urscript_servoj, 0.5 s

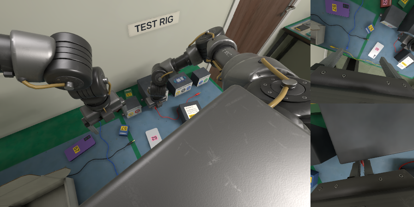R joints 68 43 -111 98 -51 -28 149, 463 -321 45, 16 -3 -99, -16 -99 0, 11. L joints 113 -12 -112 108 -58 14 -151, 382 -55 309, 0 0 -100, 0 -100 0, 110. Torso joints 888. Base. Camera 105 -43 771, 43 -34 -84, -62 -79 0
servoj([1.1917, 0.7589, -1.9300, 1.7181, -0.8946, -0.4955, 2.5981]) # right
rq_move(230) # right
servoj([1.9761, -0.2072, -1.9585, 1.8804, -1.0057, 0.2414, -2.6338]) # left
rq_move(0) # left
set_torso([0.888])
set_base([0.000, 0.000, 0.0000])

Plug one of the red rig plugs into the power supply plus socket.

servoj([1.1969, 0.7477, -1.9208, 1.6687, -0.8910, -0.4699, 2.5713]) # right
rq_move(255) # right
servoj([1.9737, -0.2085, -1.9619, 1.8703, -1.0049, 0.2456, -2.6420]) # left
set_base([0.000, 0.000, 0.0001])
